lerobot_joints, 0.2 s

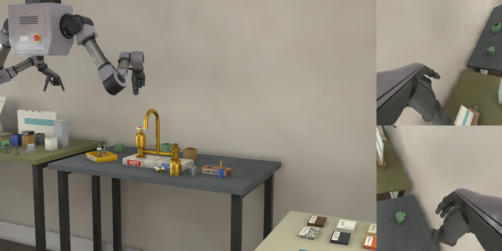R joints -6 35 132 44 -82 -6, 414 -302 358, 0 -1 -100, 85 53 0, 35, tips 15 22 124, 23 72 125, 5 72 126, -11 40 66, -27 37 59. L joints -6 36 132 45 -80 -5, 414 304 358, 0 0 -100, -85 53 0, 71, tips 15 12 123, 26 -105 125, 5 -44 74, -11 -40 66, -27 -38 59. Torso joints 713. Base. Camera -1912 -1789 561, 89 44 -14, 44 -90 0
{"right_j1.pos": -5.7, "right_j2.pos": 34.8, "right_j3.pos": 132.3, "right_j4.pos": 43.7, "right_j5.pos": -81.8, "right_j6.pos": -5.6, "right_grip.pos": 37, "right_thumb_x.pos": 15.4, "right_thumb_y.pos": 21.7, "right_thumb_z.pos": 124.0, "right_index_x.pos": 22.7, "right_index_y.pos": 72.1, "right_index_z.pos": 125.0, "right_middle_x.pos": 5.0, "right_middle_y.pos": 72.0, "right_middle_z.pos": 125.6, "right_ring_x.pos": -11.3, "right_ring_y.pos": 40.0, "right_ring_z.pos": 66.1, "right_little_x.pos": -27.0, "right_little_y.pos": 37.2, "right_little_z.pos": 59.2, "left_j1.pos": -6.3, "left_j2.pos": 36.3, "left_j3.pos": 132.0, "left_j4.pos": 44.9, "left_j5.pos": -80.1, "left_j6.pos": -5.1, "left_grip.pos": 74, "left_thumb_x.pos": 14.8, "left_thumb_y.pos": 12.1, "left_thumb_z.pos": 123.0, "left_index_x.pos": 25.9, "left_index_y.pos": -104.9, "left_index_z.pos": 124.6, "left_middle_x.pos": 5.0, "left_middle_y.pos": -43.7, "left_middle_z.pos": 74.0, "left_ring_x.pos": -11.3, "left_ring_y.pos": -40.0, "left_ring_z.pos": 65.8, "left_little_x.pos": -27.1, "left_little_y.pos": -37.8, "left_little_z.pos": 59.2, "t1.pos": 712.6, "forward.pos": 0.0, "left.pos": 0.0, "turn_left.pos": 0.0}

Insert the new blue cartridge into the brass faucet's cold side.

{"right_j1.pos": -5.9, "right_j2.pos": 35.1, "right_j3.pos": 132.4, "right_j4.pos": 43.8, "right_j5.pos": -81.6, "right_j6.pos": -5.5, "right_grip.pos": 37, "right_thumb_x.pos": 15.4, "right_thumb_y.pos": 21.8, "right_thumb_z.pos": 124.0, "right_index_x.pos": 22.9, "right_index_y.pos": 72.2, "right_index_z.pos": 125.0, "right_middle_x.pos": 5.0, "right_middle_y.pos": 72.0, "right_middle_z.pos": 125.6, "right_ring_x.pos": -11.5, "right_ring_y.pos": 40.6, "right_ring_z.pos": 65.9, "right_little_x.pos": -27.2, "right_little_y.pos": 37.2, "right_little_z.pos": 59.3, "left_j1.pos": -6.3, "left_j2.pos": 36.1, "left_j3.pos": 132.1, "left_j4.pos": 44.8, "left_j5.pos": -80.3, "left_j6.pos": -5.1, "left_grip.pos": 74, "left_thumb_x.pos": 15.0, "left_thumb_y.pos": 12.7, "left_thumb_z.pos": 123.4, "left_index_x.pos": 26.1, "left_index_y.pos": -104.9, "left_index_z.pos": 124.9, "left_middle_x.pos": 5.0, "left_middle_y.pos": -43.3, "left_middle_z.pos": 73.9, "left_ring_x.pos": -11.4, "left_ring_y.pos": -40.0, "left_ring_z.pos": 65.9, "left_little_x.pos": -27.4, "left_little_y.pos": -37.7, "left_little_z.pos": 59.3, "t1.pos": 712.6, "forward.pos": -0.5, "left.pos": -2.6, "turn_left.pos": 0.0}
